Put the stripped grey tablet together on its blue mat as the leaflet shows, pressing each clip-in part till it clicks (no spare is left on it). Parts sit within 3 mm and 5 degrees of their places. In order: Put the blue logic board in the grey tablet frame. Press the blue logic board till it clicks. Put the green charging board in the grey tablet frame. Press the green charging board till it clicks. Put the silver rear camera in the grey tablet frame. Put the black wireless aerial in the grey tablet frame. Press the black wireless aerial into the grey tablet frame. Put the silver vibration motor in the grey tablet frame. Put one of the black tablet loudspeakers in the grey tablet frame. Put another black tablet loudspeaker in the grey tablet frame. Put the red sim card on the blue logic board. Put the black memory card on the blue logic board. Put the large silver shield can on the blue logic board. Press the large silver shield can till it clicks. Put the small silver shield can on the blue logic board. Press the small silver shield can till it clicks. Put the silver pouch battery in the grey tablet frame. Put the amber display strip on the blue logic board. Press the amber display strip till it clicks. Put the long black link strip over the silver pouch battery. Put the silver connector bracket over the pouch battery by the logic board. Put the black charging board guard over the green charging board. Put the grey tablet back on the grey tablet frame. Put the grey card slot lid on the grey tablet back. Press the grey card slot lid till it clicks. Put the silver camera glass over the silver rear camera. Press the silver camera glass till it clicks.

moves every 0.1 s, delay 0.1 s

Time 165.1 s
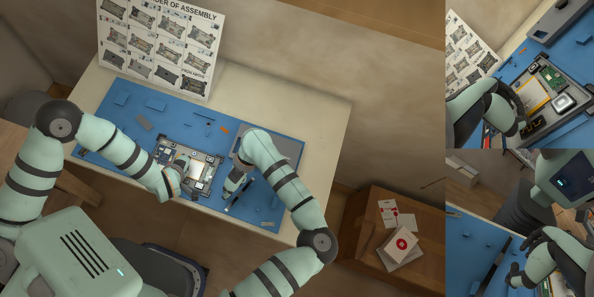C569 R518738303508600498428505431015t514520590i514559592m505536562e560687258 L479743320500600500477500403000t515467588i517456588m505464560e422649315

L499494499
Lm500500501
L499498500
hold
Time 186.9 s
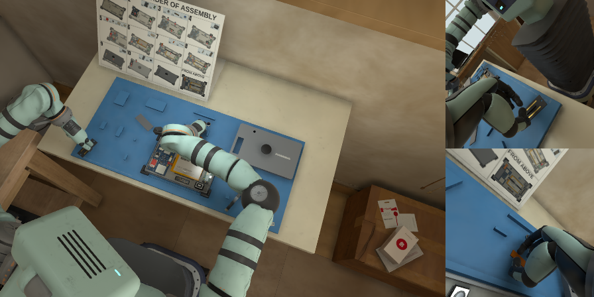C569 R489747351500600500562500578003t514528590i515550592m506537556e529686284 L400741340500600500421500561000t515469591i516452592m505463562e333710307

Ri499504501
Rt500499500
hold
hold
R501495499
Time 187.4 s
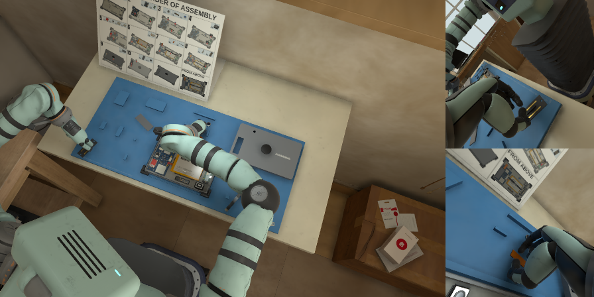C569 R489747351500600500562500578007t514526590i515553592m506537556e529686284 L400741340500600500421500561000t515469591i516452592m505463562e332710307

R501491499
R500487498i500501500m500500502
R500487498i500500499m500500504
R500491499i500499499m500500505
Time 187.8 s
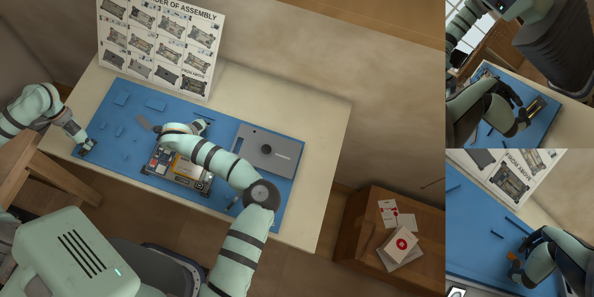C569 R489744351500600500562500578007t514526590i514554592m506537557e530685284 L400741340500600500421500561000t515469591i516452592m505463562e332710307

hold
Rm500500502
hold
Rm500500501
hold
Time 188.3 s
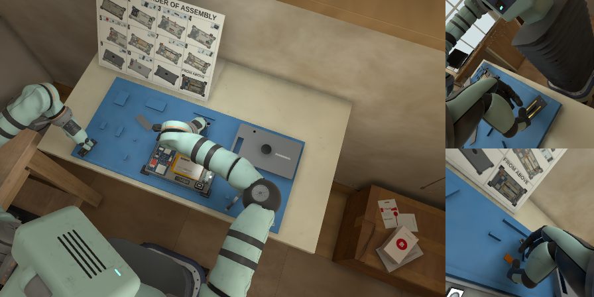C569 R489742351500600500562500578007t514526590i515554592m506536562e530683284 L400741340500600500421500561000t515469591i516452592m505463562e332710307

R502495496t500494501i500505500 L503496499t500506500i499494500
R504487493 L509491500t499511500i498489500
R511486484500501499500t500496500 L520490501t499514501i498487500
R521491471500501498500 L534494503
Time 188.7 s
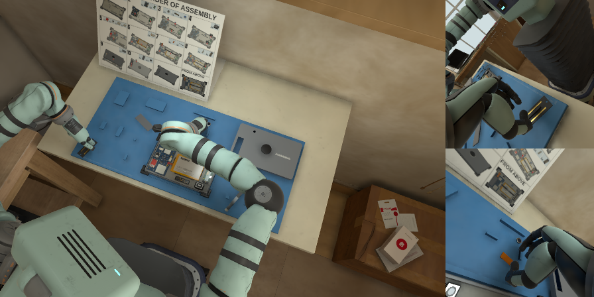C569 R490739349500600500562500578014t514521591i515558592m506536562e531682283 L402739341500600500421500561010t514476591i514444592m505463562e334709308

R528496461500501498500 L545498505t499505500
R531498457499501498500 L550498506500499500500
R532499456499502498500 L550498506
R531499455499502498500 L550498506
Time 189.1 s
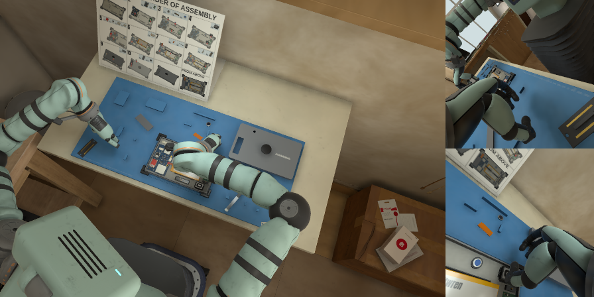C569 R501738333503600501563497577014t514521591i515559592m506536562e544677274 L422738343499600499420500560020t513483591i514438592m505463562e346712318

R531499455498501497500 L550498506501499499500e545510519
R531499455498501497500 L551499505
R530499456499502497500 L551499506
R529499458499502497500 L551498506
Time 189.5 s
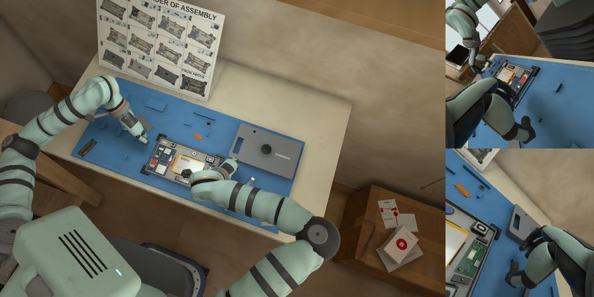C569 R516738311507600500565495576014t514521591i515559592m506536562e559673256 L447739346499600499420500560020t513483591i514438592m505463562e371715327

R523502467 L550498506501499499500
R513507479498501499500 L550499506
R506507490 L550499507
L549499507501499500500
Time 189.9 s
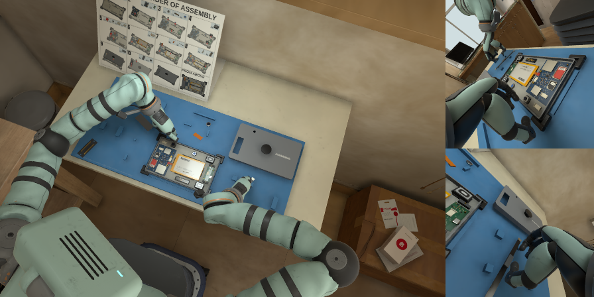C569 R523740301509600499566495575014t514521591i515559592m506536562e564673248 L469738349499600499420500560020t513483591i514438592m505463562e392713330

L547499506
L543500505502499499500
L532503503
L517508501
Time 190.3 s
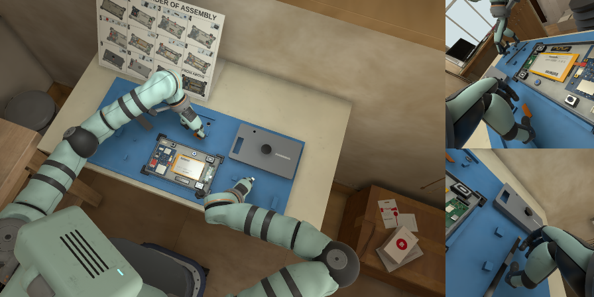C569 R523741301509600498566495575014t514521591i515559592m506536562e564673248 L488739352499600499419499559020t513483591i514438592m505463562e412708328

L506508500
hold
hold
hold
